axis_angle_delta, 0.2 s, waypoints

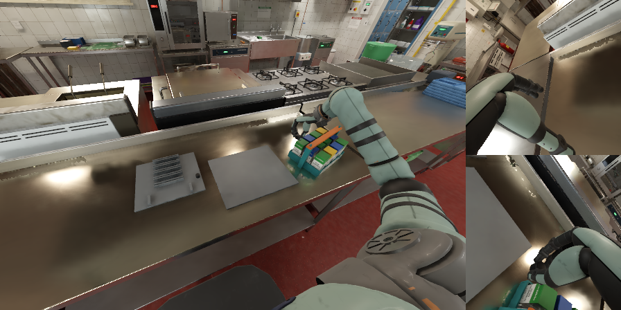R 468 -474 186, -7 -1 -100, 98 19 -7, 9, tips 14 29 105, 19 51 104, 3 51 103. L 419 503 336, 0 0 -100, -77 -64 0, 81, tips 13 10 103, 18 -89 104, 3 -90 105. Base. Head -22 41. Camera 107 -32 569, 65 -28 -71, -37 -93 3

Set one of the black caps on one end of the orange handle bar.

right position: -1.4 -2.8 0.0; rotation: -0.29 0.78 -0.56 0.9; gripper: 0.0; thumb: -0.1 1.4 -0.4; index: -0.1 -0.7 -0.2; middle: 0.1 -0.6 -0.3
left position: 0.0 0.0 0.0; rotation: 0.93 0.35 -0.13 0.1
base: 0.0 0.0 0.0
head: 0.2 0.0
